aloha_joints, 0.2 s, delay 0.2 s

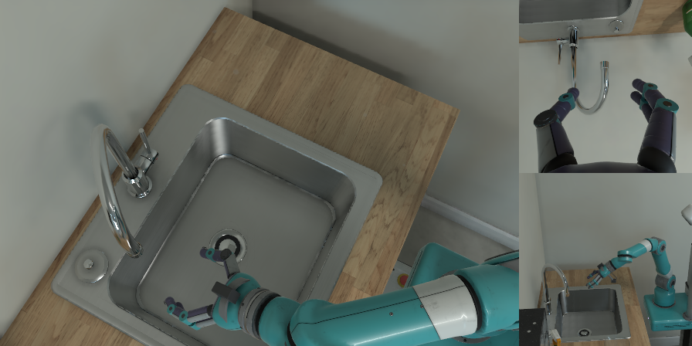R joints -41 16 75 -60 61 -49, 527 243 1201, 81 -1 -58, 2 100 0, 70, tips 0 -43 122, 10 41 123, -10 41 123. Torso joints 516. Camera 394 300 1930, 16 -32 -93, -89 -46 1
[-0.714, 0.273, 1.312, -1.041, 1.064, -0.849, 0.66, 0.000, -0.043, 0.122, 0.010, 0.041, 0.123, -0.010, 0.041, 0.123, 0.516]

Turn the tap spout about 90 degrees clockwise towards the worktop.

[-0.718, 0.270, 1.311, -1.040, 1.074, -0.855, 0.66, 0.000, -0.043, 0.122, 0.010, 0.041, 0.123, -0.010, 0.041, 0.124, 0.516]
